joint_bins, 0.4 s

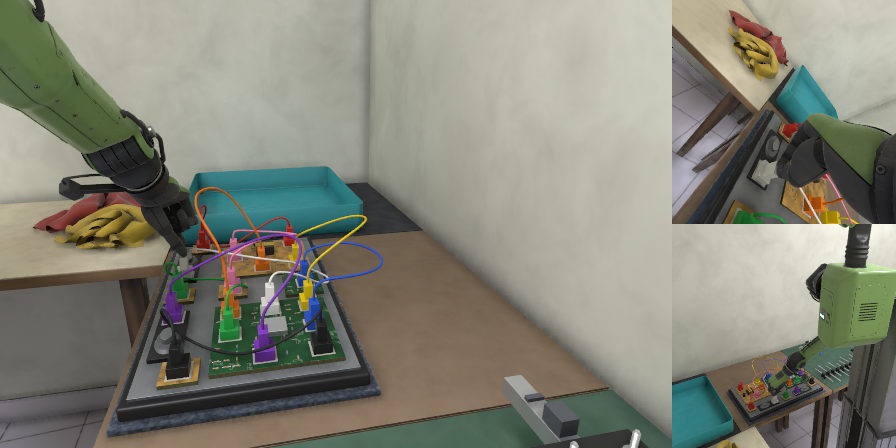R joints -45 27 104 -19 6, 221 -314 87, 10 -26 -96, 96 27 3, 0, tips 14 43 123, 17 53 124, 6 44 68, -10 41 60. Torso joints 920. Base. Camera -432 -649 359, 94 11 -32, 11 -99 -1

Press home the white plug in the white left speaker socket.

129 128 125 130 128 0 128 123 130 127 133 130 128 128 127 128 129 127 128 128 128 128
